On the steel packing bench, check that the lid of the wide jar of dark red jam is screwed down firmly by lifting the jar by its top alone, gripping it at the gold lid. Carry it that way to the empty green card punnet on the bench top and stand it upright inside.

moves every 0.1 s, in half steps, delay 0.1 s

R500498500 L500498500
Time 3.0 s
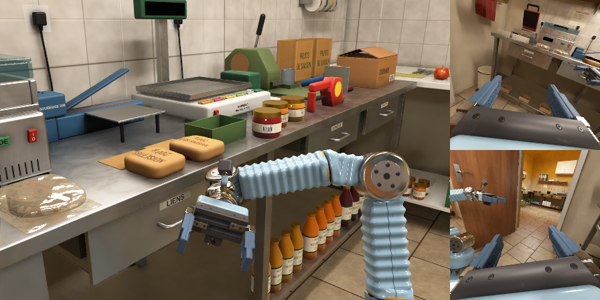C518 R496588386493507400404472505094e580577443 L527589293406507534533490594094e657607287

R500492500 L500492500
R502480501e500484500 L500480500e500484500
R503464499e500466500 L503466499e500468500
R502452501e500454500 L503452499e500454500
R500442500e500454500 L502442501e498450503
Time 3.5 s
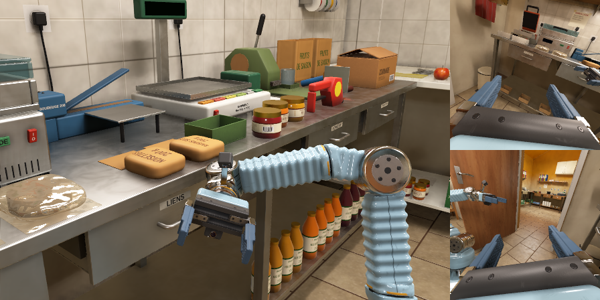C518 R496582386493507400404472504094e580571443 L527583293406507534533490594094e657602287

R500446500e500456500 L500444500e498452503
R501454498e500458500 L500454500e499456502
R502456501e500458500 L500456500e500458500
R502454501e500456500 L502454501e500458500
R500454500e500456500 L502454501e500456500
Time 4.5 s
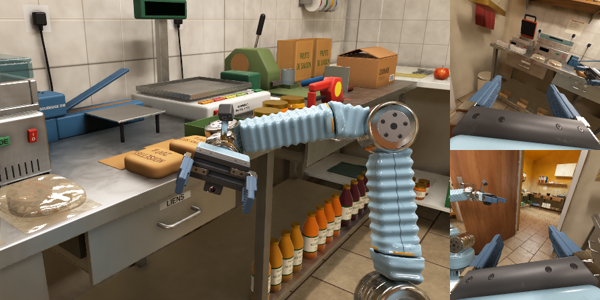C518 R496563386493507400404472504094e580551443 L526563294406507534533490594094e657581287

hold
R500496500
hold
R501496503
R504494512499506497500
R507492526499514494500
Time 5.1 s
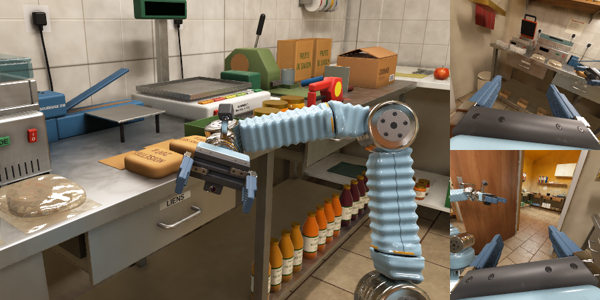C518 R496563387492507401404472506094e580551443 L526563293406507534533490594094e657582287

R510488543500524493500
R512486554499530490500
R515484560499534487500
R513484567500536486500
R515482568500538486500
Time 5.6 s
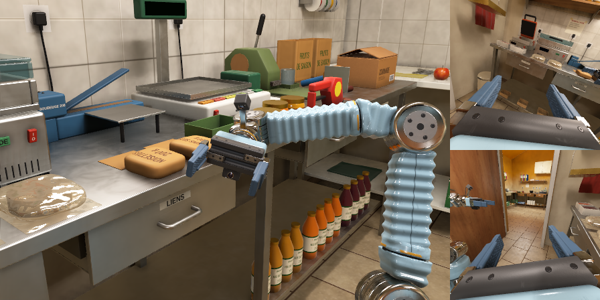C518 R499560401467508406407482531094e597552442 L527563294406507534533490594094e657582287

R515482568499538487500
R515484568499538487500
R514486569500536486500
R515484570500536486500
R514484572500538486500
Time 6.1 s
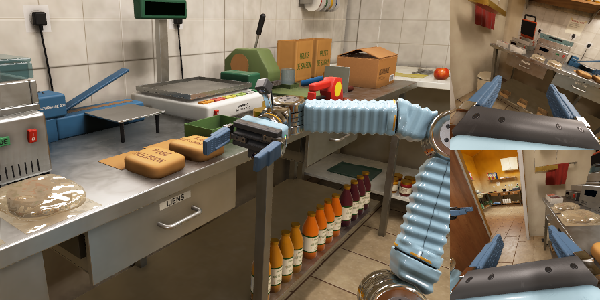C518 R503557417442513419418492557094e610555438 L527563294406507534533490594094e657582287

R515484570499538487500
R517486572499538487500
R517486572500536486500
R517486572500536486500
R517486572500538486500
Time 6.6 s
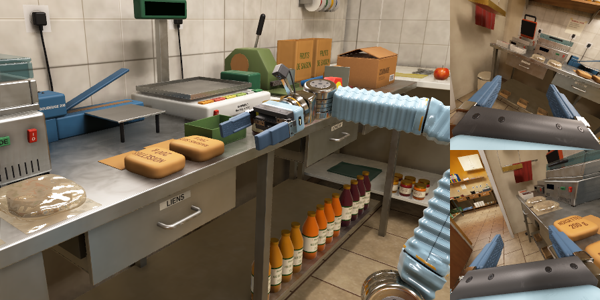C518 R507553437420521445444502583094e620556426 L527563294406507534533490594094e657582287

R518488574500538486500
R519488575500538486500
R519490575499538487500 L500498500
R520488574499538487500
R520488574500538486500
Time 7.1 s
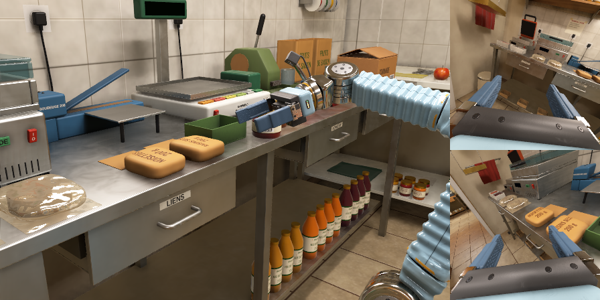C518 R512551456409531473474507596094e619554417 L527563293406507534533490594094e657582287

R520490574500538486500
R522490575499538487500
R522492575499538487500
R525492574500538486500
R525492574500538486500
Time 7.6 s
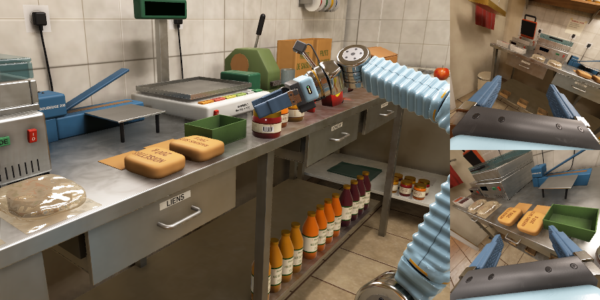C518 R518549475410543504508509599094e612551410 L527563293406507534533490594094e657582287

R525494574500536486500
R525496574499536487500
R525496574499538487500
R528496574500538486500
R528496574500538486500
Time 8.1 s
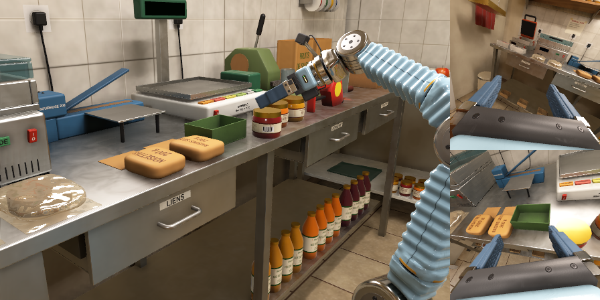C518 R525548494421553531541507591094e601548409 L527563293406507534533490594094e657582287

R529496575499538487500
R528498574499538487500
R524500564499534487500
R520500552499528490500
R518498538500520493500
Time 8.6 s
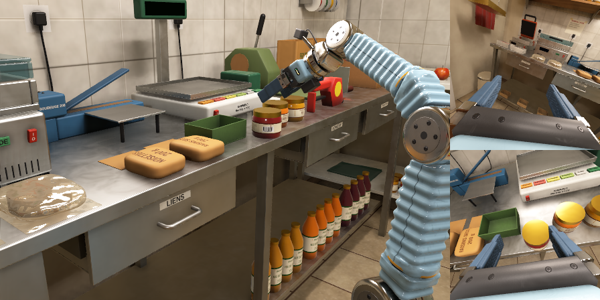C518 R532548511440562551567502575094e590546413 L527563294406507534533490594094e657582287

R513498528501514496500
R507498514501508496500
hold
R500498500
hold
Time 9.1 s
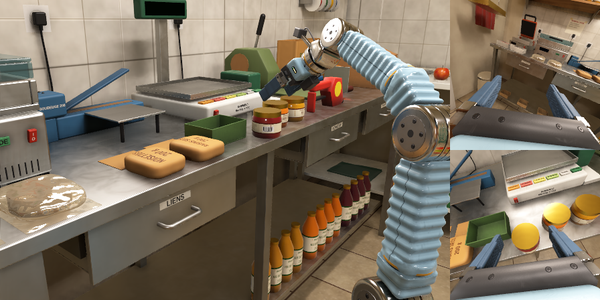C518 R534548515446563555572500570094e588546414 L527563294406507534533490594094e657582287

hold
hold
hold
R500496500
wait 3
R492508504
R484520509
R477532516
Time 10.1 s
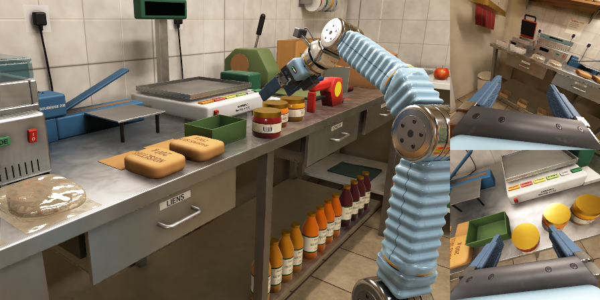C518 R533549515446563555571500570094e588546415 L527563293406507534533490594094e657582287

R476538518
R480536515501500503500
R485528512
R490518508
R494512506
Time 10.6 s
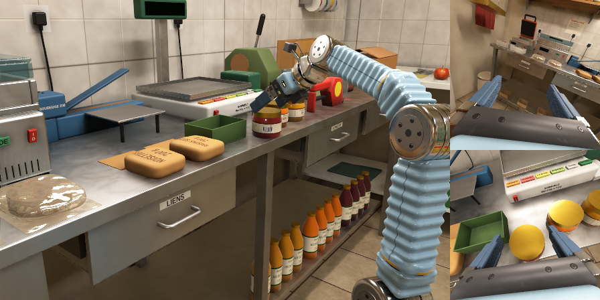C518 R528558519445562556571501570094e587546416 L527563294406507534533490594094e657582287

R498506503
hold
hold
R500498500500500500460
R500498500500500500460
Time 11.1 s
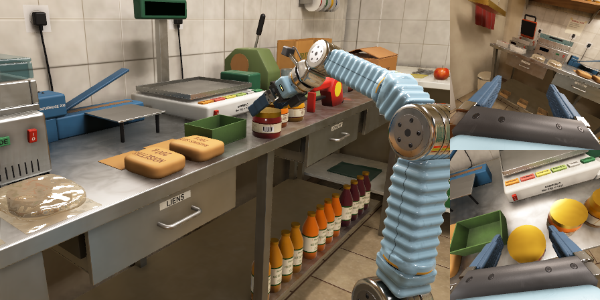C518 R527559520445562556571501570094e587546416 L527563294406507534533490594094e657582287

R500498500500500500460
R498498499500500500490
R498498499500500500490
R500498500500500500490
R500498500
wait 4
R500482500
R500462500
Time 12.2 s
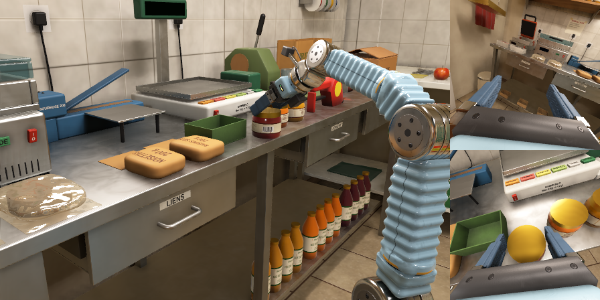C518 R527559520445563555571501570079e587546417 L527563294406507534533490594094e657582287

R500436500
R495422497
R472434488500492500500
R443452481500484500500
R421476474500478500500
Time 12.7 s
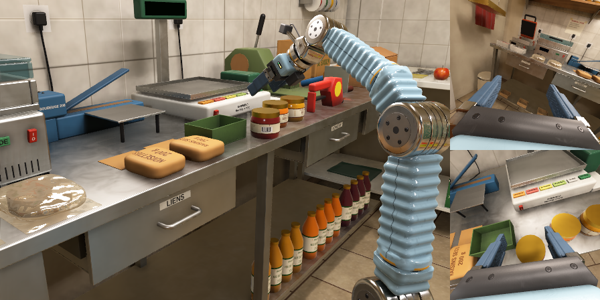C518 R521544518443563553568500573069e583547424 L527563294406507534533490594094e657582287

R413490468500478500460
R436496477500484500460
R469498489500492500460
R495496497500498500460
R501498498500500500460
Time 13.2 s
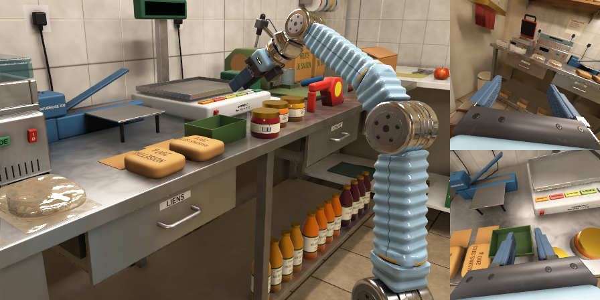C518 R509543513438563546559500581026e581547429 L527563294406507534533490594094e657582287

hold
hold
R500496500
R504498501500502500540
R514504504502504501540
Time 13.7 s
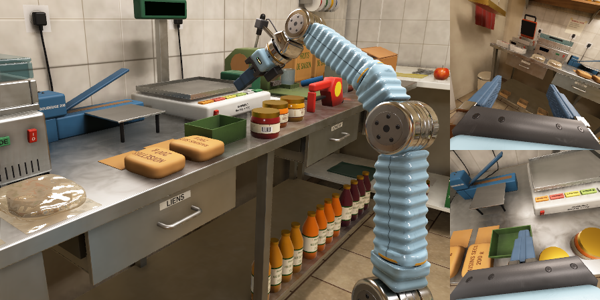C518 R509543513438563546559500580000e581547428 L527563294406507534533490594094e657582287

R526510508503508502540
R535514512502512504540
R538516511502514504540
R538518511503514502540
R537520513503514502535
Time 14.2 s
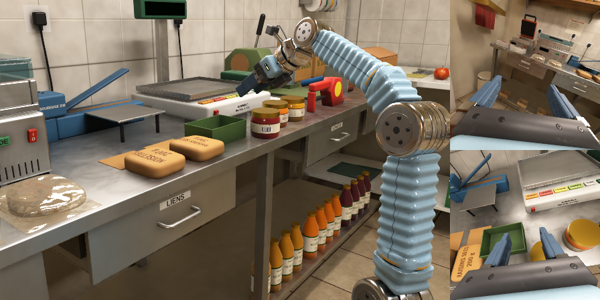C518 R517547516441560553567500574074e584546421 L527563294406507534533490594094e657582287

R537524513502514504500
R531526511502512504500
R528526509503512502500
R520526506502508501500
R516528506
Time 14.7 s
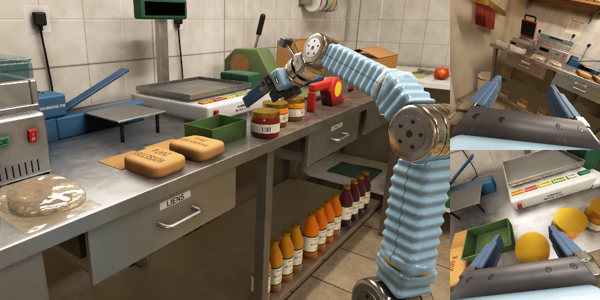C518 R524554519445558561574500567094e587546414 L527563293406507534533490594094e657582287

R509526504500502500500
R506518502
R503510499
R501504498
R500502500
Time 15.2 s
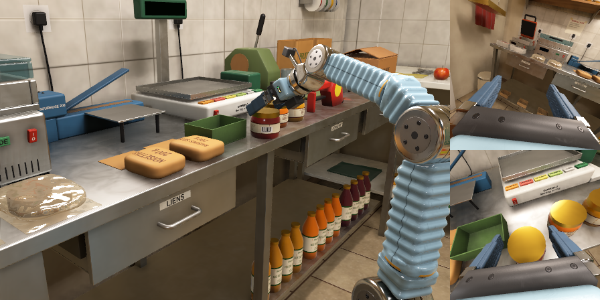C518 R526559519446558561575500566094e588546413 L527563294406507534533490594094e657582287

hold
hold
R500498500500500500460
R500498500500500500460
R500498500500500500460
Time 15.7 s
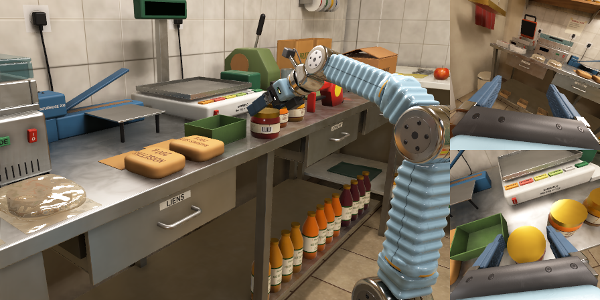C518 R526559519446558561575500566079e588546413 L527563294406507534533490594094e657582287

R500498500500500500490
R500498500500500500490
R500498500500500500490
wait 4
R500480500
R500462500
R501436498
R496422495502498501500
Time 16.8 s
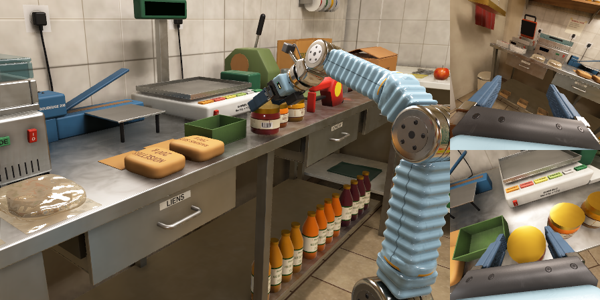C518 R526553519446558561575501566079e587546415 L527563294406507534533490594094e657582287

R476422489502492501500
R450436481502484501500
R426462474502480501500
R414484471502478501500
R409496468502478501500
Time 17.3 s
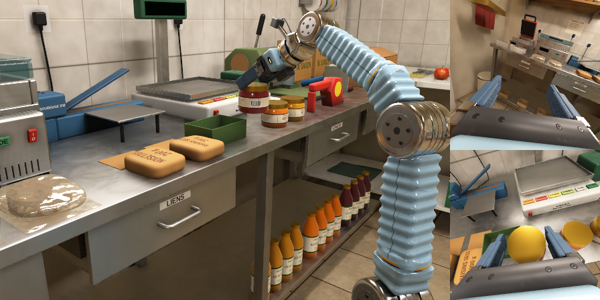C518 R515541515440558555567500574079e584546422 L527563294406507534533490594094e657582287

R411498467502478501500
R425502472500482500500
R437504475500484500500
R455504482
R470502487501496503500
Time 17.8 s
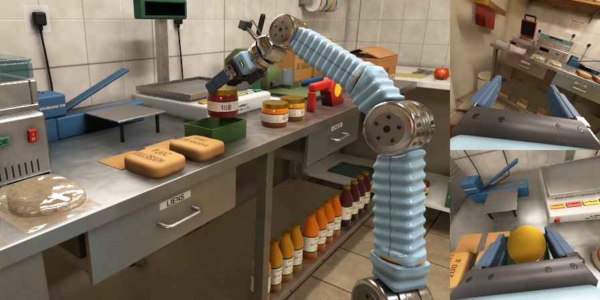C518 R494543508432558544554500584079e579547429 L527563294406507534533490594094e657582287

R486500493
R496498495500498500500
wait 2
R503494499
R503498499
R503506499501502503500
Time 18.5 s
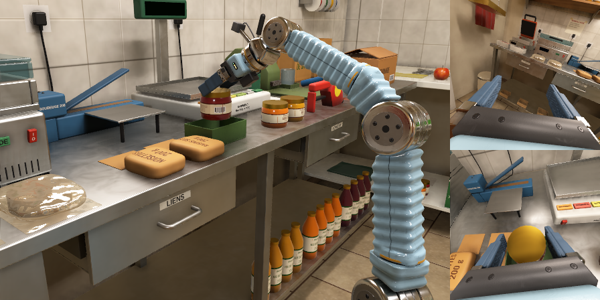C518 R492544507431558543553500585079e579547429 L527563294406507534533490594094e657582287

R503518499
R503528499
R503536499
R501540498
R504536498
